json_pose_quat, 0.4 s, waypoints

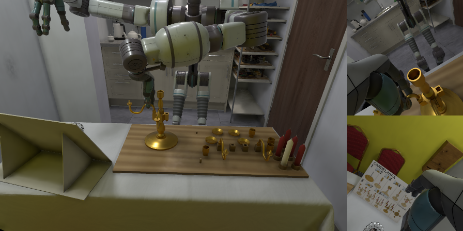R 604 -509 486, 0 0 -100, 100 0 0, 119, tips 21 -14 152, 30 130 154, 6 130 155. L 624 -136 203, 0 2 -100, 99 14 1, 3, tips 21 -44 152, 33 -67 154, 9 -67 154. Base. Camera 1419 96 565, -88 -14 -46, -16 99 1
{"right": {"position": [0.604, -0.509, 0.486], "rotation": [0.000, -0.707, -0.707, 0.001], "gripper": 0.119, "thumb": [0.021, -0.014, 0.152], "index": [0.030, 0.130, 0.154], "middle": [0.006, 0.130, 0.155]}, "left": {"position": [0.624, -0.136, 0.203], "rotation": [0.007, -0.657, -0.754, -0.010], "gripper": 0.003, "thumb": [0.021, -0.044, 0.152], "index": [0.033, -0.067, 0.154], "middle": [0.009, -0.067, 0.154]}, "base": [0.000, 0.000, 0.000]}

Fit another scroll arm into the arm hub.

{"left": {"position": [0.624, -0.135, 0.202], "rotation": [0.006, -0.657, -0.754, -0.009], "gripper": 0.006, "thumb": [0.021, -0.043, 0.152], "index": [0.032, -0.069, 0.155], "middle": [0.009, -0.069, 0.154]}}
